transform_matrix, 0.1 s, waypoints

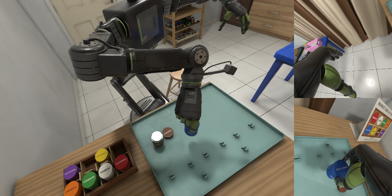R 512 -309 138, 0 1 -100, 40 -92 -1, 28, tips 15 17 124, 15 77 125, 6 43 67, -9 40 59, -21 40 54. L 438 281 209, 0 0 -100, -100 0 0, 96, tips 15 12 123, 21 -106 124, 4 -106 125, -13 -107 122, -28 -104 102. Base. Camera 607 -566 570, -52 45 -73, 77 62 -17
right matrix: 0.918 0.397 -0.003 0.512 0.397 -0.918 0.011 -0.309 0.001 -0.011 -1.000 0.138; gripper: 0.028; thumb: 0.015 0.017 0.124; index: 0.015 0.077 0.125; middle: 0.006 0.043 0.067; ring: -0.009 0.040 0.059; little: -0.021 0.040 0.054
left matrix: 0.000 -1.000 -0.003 0.438 -1.000 0.000 -0.002 0.281 0.002 0.003 -1.000 0.209; gripper: 0.096; thumb: 0.015 0.012 0.123; index: 0.021 -0.106 0.124; middle: 0.004 -0.106 0.125; ring: -0.013 -0.107 0.122; little: -0.028 -0.104 0.102
base: 0.000 0.000 0.000

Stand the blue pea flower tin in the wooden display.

right matrix: 0.916 0.402 0.006 0.495 0.402 -0.916 0.009 -0.326 0.009 -0.006 -1.000 0.146; gripper: 0.014; thumb: 0.016 0.039 0.120; index: 0.017 0.055 0.120; middle: 0.006 0.043 0.064; ring: -0.009 0.041 0.057; little: -0.021 0.041 0.052
left matrix: 0.000 -1.000 -0.002 0.437 -1.000 0.000 0.000 0.280 0.000 0.002 -1.000 0.209
